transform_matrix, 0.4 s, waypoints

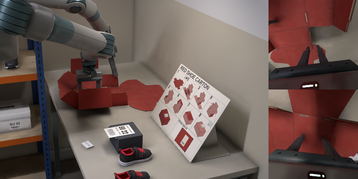R 565 161 16, 4 12 -99, -93 36 0, 80. L 783 246 87, 24 -10 -97, 38 93 -1, 32. Base. Camera -313 -1428 898, 54 73 -42, 81 -58 3
right matrix: -0.358 -0.933 0.045 0.565 -0.925 0.361 0.115 0.161 -0.124 0.000 -0.992 0.016; gripper: 0.080
left matrix: -0.896 0.377 0.235 0.783 0.363 0.926 -0.101 0.246 -0.256 -0.005 -0.967 0.087; gripper: 0.032
base: 0.000 0.000 0.000

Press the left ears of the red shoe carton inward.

right matrix: -0.349 -0.936 0.043 0.563 -0.929 0.352 0.117 0.160 -0.125 0.001 -0.992 0.006
left matrix: -0.895 0.376 0.240 0.782 0.362 0.927 -0.101 0.240 -0.261 -0.003 -0.965 0.049
